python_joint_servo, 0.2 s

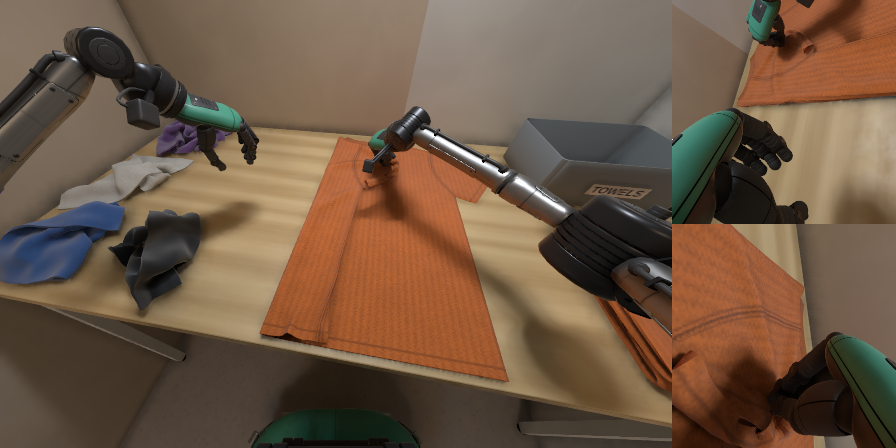R joints 85 25 -70 65 37 -54 3, 767 -151 31, 33 -38 -86, 83 56 7, 0, tips 15 47 124, 21 52 126, 2 49 127, -12 47 122, -28 49 109. L joints 78 51 -45 96 82 -77 -26, 598 209 143, 16 9 -98, -52 85 0, 40, tips 15 -20 124, 21 -75 126, 4 -74 126, -12 -75 122, -28 -77 109. Torso joints 162. Base. Head 0 34. Camera 188 0 401, 67 0 -74, 0 -100 0
right.servo_j([1.475, 0.429, -1.214, 1.128, 0.647, -0.937, 0.050])
right.gripper.move(0.000)
right.move_thumb(0.015, 0.047, 0.124)
right.move_index(0.021, 0.052, 0.126)
right.move_middle(0.002, 0.049, 0.127)
right.move_ring(-0.012, 0.047, 0.122)
right.move_little(-0.028, 0.049, 0.109)
left.servo_j([1.355, 0.898, -0.781, 1.680, 1.427, -1.351, -0.457])
left.gripper.move(0.040)
left.move_thumb(0.015, -0.020, 0.124)
left.move_index(0.021, -0.075, 0.126)
left.move_middle(0.004, -0.074, 0.126)
left.move_ring(-0.012, -0.075, 0.122)
left.move_little(-0.028, -0.077, 0.109)
torso.move(0.162)
base.move(0.000, 0.000, 0.000)
head.move(-0.002, 0.602)

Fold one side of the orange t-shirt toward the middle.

right.servo_j([1.509, 0.411, -1.198, 1.110, 0.672, -0.967, 0.022])
right.move_thumb(0.021, 0.086, 0.098)
right.move_index(0.019, 0.026, 0.112)
right.move_middle(0.005, 0.034, 0.117)
right.move_ring(-0.012, 0.048, 0.122)
right.move_little(-0.028, 0.050, 0.109)
left.move_thumb(0.015, -0.019, 0.124)
base.move(0.000, 0.000, 0.001)
